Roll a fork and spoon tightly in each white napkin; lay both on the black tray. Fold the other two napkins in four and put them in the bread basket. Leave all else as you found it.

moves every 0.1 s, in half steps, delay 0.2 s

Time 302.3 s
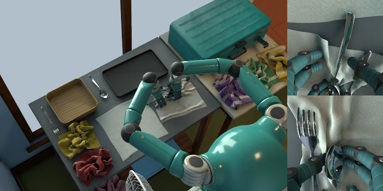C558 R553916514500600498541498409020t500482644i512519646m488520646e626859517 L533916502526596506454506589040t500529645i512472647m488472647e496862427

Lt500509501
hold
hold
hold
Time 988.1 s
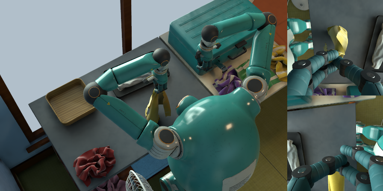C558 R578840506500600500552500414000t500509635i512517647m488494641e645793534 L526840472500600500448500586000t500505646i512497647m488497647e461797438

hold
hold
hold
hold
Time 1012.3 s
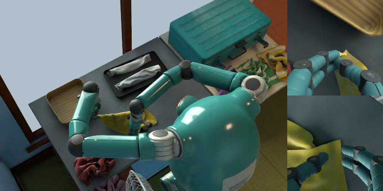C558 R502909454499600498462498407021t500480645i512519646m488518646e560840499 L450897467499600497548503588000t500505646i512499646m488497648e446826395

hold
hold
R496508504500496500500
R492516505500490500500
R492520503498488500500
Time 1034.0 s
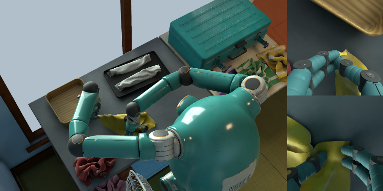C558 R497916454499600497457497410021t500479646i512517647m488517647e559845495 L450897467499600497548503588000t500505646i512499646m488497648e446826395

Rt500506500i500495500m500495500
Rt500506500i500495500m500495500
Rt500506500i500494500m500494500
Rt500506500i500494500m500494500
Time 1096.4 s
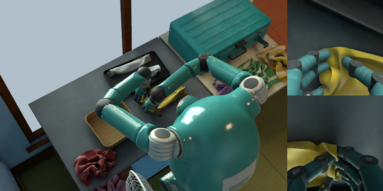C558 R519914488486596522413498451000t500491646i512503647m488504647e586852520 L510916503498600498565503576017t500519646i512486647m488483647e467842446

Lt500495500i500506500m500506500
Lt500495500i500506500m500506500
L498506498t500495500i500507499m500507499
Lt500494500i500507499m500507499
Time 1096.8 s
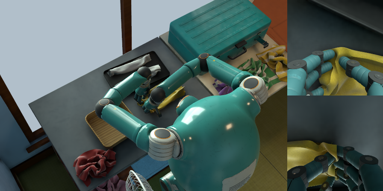C558 R519914488486596522413498451000t500491646i512503647m488504647e586852520 L509916503498600498565503576007t500514646i512492647m488488647e467841446

Lt500494499i500506499m500507499
L498504498t500499500m500506500
Lm500507499
L498506498t500493497i500506497m500505497
Lt500482492i500513494m500512494
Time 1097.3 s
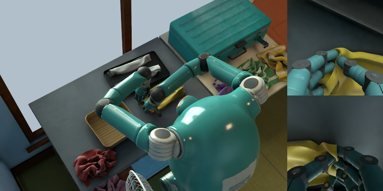C558 R519914488486596522413498451000t500491646i512503647m488504647e586852520 L509916503498600497565503576000t500512646i512497647m488494648e467841446

Lt500473485i500519489m500518489
L498504498t500472484i500521488m500520489
hold
L500504500
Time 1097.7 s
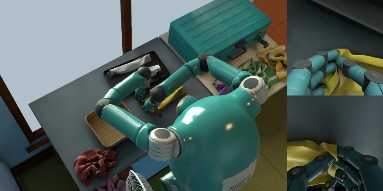C558 R519914488486596522413498451000t500491646i512503647m488504647e586852520 L509916503498600497565504576000t500508645i512498647m488496646e467841446

hold
hold
hold
L498506500
hold
hold
hold
L500504500
hold
hold
hold
L498506500
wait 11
R500494500 L498494500
R500486500 L498482500502500500500
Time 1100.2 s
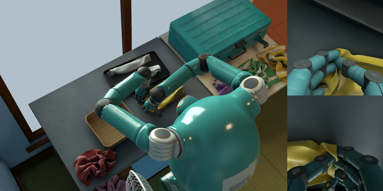C558 R519914488486596522413498451000t500491646i512503647m488504647e586852520 L509916503498600497565504576000t500508645i512499646m488497646e467841446

R500476500498500500500 L500470502502502500500
R502472500498500498500 L500462502500506500500
R504470500496498498500 L502458504500508498500
R506468500496498498500 L504458506500510498500
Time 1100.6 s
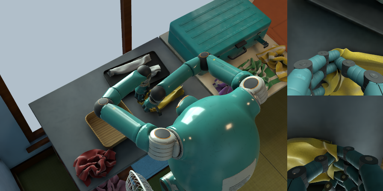C558 R519910488486597521413498451000t500491646i512503647m488504647e586851521 L509912503498600498566503575000t500507645i512500646m488497646e466840445

R508464503496498496500 L506460506500512500500
R510464505496498496500 L507460509500512500500
R512462505496498498500e507474515 L509460511500510500500
R514462505496498498500 L509460513500510500500
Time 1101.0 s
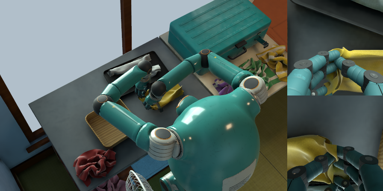C558 R520903489488597519413499450000t500491646i512503647m488504647e586847523 L510903504498600498572503570000t500507645i512500646m488497646e466835446

R513460507496498498500 L511462513500510500500
R515460507494498498500 L513464513500512498500
R513466507 L511470513500510498500
R510476507498500498500 L507478511500506500500
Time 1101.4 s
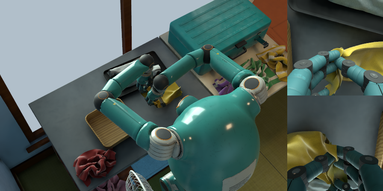C558 R523894490489598516414498449000t500491646i512503647m488504647e588842526 L512894507498600499577502564000t500507645i512500646m488497646e467830449

R506488502 L504490504
R502496500 L500496502
hold
hold
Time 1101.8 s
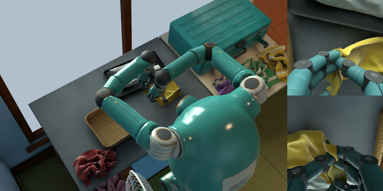C558 R525890491489598514414498448000t500491646i512503647m488504647e589839527 L514890508499600499579502561000t500507645i512500646m488497646e468828450

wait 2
R506484502500498500500 L506486504
R513468507498496500500 L513468507
R521454510498496500500e517464517 L519450510500498500500
R525448510500496498500e518442521 L521444508
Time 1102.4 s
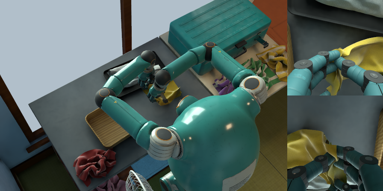C558 R525888491490598514415498448000t500491646i512503647m488504647e590839528 L514889509499600499579502561000t500507645i512500646m488497646e468827451

R523442510500494500500e517442519 L520440506500498500500
R521444508500494500500e517456515 L518442503500498500500
R520448506500494498500e513466511 L516446499500498500500
R518446503500494498500e511452509 L512444497500496500500
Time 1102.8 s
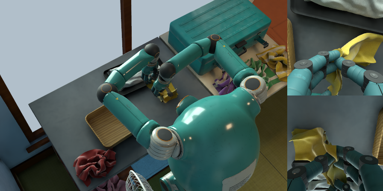C558 R530877494489598513417498445000t500491646i512503647m488504647e593829532 L518877510499600499579502562000t500507645i512500646m488497646e471821454

R512450499498492500500e512444507 L509448493500494500500
R506452496498488500500e510452505 L507452490500490500500
R507452492498482500500 L503452488500484500500
R507452490498478500500 L501452484498478500500
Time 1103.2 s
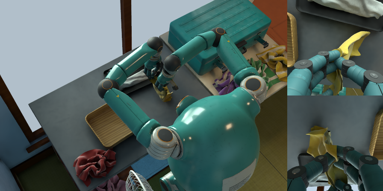C558 R534866494488599512420498441000t500491646i512503647m488504647e596819534 L521866510499600499577502564000t500507645i512500646m488497646e472815455

R507454488500476500500 L498454478498476502500e497458490
R507454488500476502500 L496454476498476502500e493448483
R507456487498476502500 L494456473498476502500e491454481
R507460487498476500500 L492460469498476500500
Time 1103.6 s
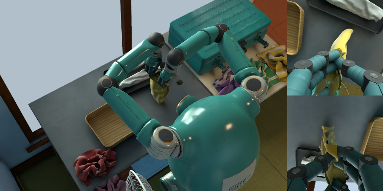C558 R535856492486599510430497429000t500491645i512503647m488504647e597812534 L521856506498600498567503574000t500507645i512500646m488497646e471808454

R507462487498476500500 L490462469498476500500
R507466487498476502500 L491466467498476502500e488464477
R505472486498476502500 L491472467496476502500e490456473
R505476486498476500500 L491474467496476500500e488464471
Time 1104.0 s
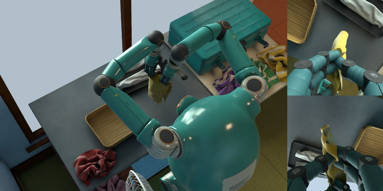C558 R536847489484599506444496417000t500491645i512503647m488504647e598808534 L519847500498600497552504585000t500507645i512500646m488497646e469800449

R501476482498476500500e502474496 L491474465498476500500m500518490
R497478482498476500500e504466496 L487480463498474500500
R494478479498476502500e498474494 L485478461496476500500
R492480477496476502500 L485478461496476500500t500477486
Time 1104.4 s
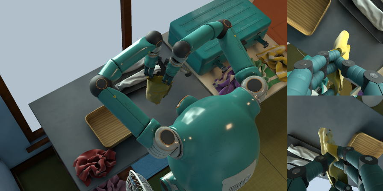C558 R537841486483598501460494409000t500491645i512503647m488504647e599805534 L517841492498600495536506593000t500507644i512500646m488497646e466793443

R488480475496476500500 L485480459496476500500
R488484477496478500500 L483484461496478500500
R491490483498486500500 L488490475498486502500
R496496494500494500500
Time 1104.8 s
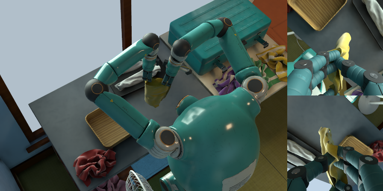C558 R535836481482598496477492403000t500491645i512503647m488504647e597801532 L514836484499600492518508598000t500507644i512500646m488498646e463789436

hold
hold
L500500500
hold
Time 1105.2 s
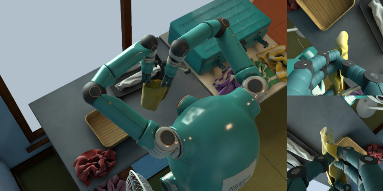C558 R534835479483598494483491402000t500491645i512503647m488504647e594801531 L513835481499600491512509599000t500507644i512500646m488498646e461788433

hold
R493494489498490500500 L491494481498490500500
R484488477498480500500 L483488463498478500500
R478488470498476502500 L478486452498474500500
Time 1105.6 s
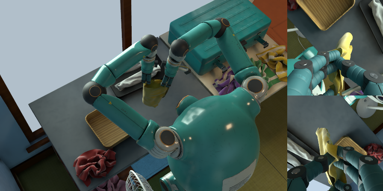C558 R534835479483598494483491402000t500491645i512503647m488504647e595801531 L513835480499600491512509599000t500507644i512500646m488498646e461788433

R478490468498476502500 L478490452498476500500
R478492472496476500500 L477494454496476500500
R476494474496476500500 L477496456496476500500
R476498472498476500500 L473498456496476500500
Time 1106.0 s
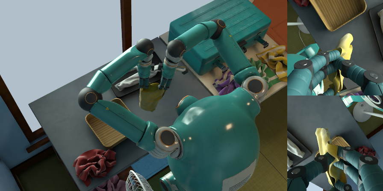C558 R530833473483598490499489401000t500491645i512503647m488504647e589801528 L509833471500599490496510599000t500507644i512500646m488498646e458787424

R474500472498478500500 L473498454498478500500
R472502472498478500500 L471498454498478500500
R470500470498478500500 L471500454496478498500
R468500469498478500500 L470500454496478498500
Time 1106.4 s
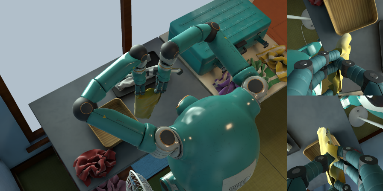C558 R525832467486598485517487402000t500491645i512503647m488504647e582801524 L504832462502599488479512597000t500506644i512500646m488498646e454787413

R464502469498478500500 L468500451498478500500
R460502467498480500500 L466500451498478500500
R461500465498480500500 L464500451498478500500
R459500465498478500500 L464500449496478500500
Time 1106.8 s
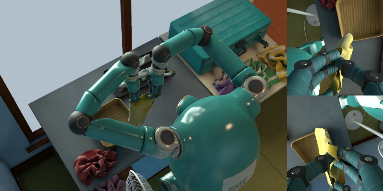C558 R518832461490598481533485407000t500491645i512503647m488504647e574802518 L497832452505599487463514592000t500506644i512500646m488498646e452787399

R456502467498478500500 L464500449496478498500
R452502466498478500500 L462500449498478498500
R453500464498480500500 L462500451498478500500
R460500469500484500500 L467500459498482500500
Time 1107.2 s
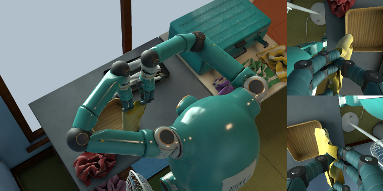C558 R509832453493597478547483413000t500491645i512503647m488504647e565802510 L490832441508599486449516584000t500506644i512500646m488499645e452789383

R471500480500488500500 L476500472498488500500
R487500491 L487500485
hold
R500500502500500502500
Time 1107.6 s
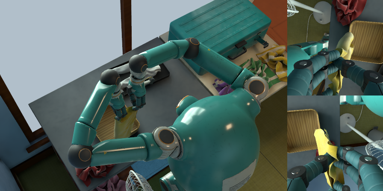C558 R500832446497597477558482420000t500491645i512503647m488504647e559801500 L483832432511598487439517577000t500506644i512499646m488499645e455790370

R500500502
hold
L500500500500498500500
hold
